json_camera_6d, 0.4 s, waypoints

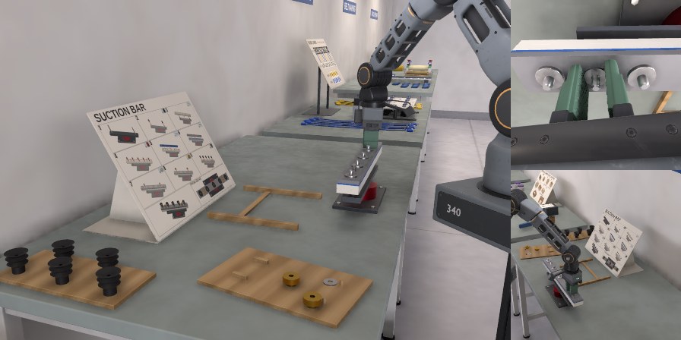R 324 -77 1374, 0 96 27, -19 26 -95, 21. Base. Camera 416, 0 -96 -27
{"arm": {"position": [0.324, -0.077, 1.374], "rotation": [0.982, 0.050, -0.182, -0.188, 0.261, -0.947], "gripper": 0.021}, "base": [0.000, 0.000, 0.000]}

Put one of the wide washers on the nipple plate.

{"arm": {"position": [0.324, -0.076, 1.374], "rotation": [0.982, 0.050, -0.182, -0.188, 0.262, -0.947], "gripper": 0.036}, "base": [0.000, 0.000, 0.001]}
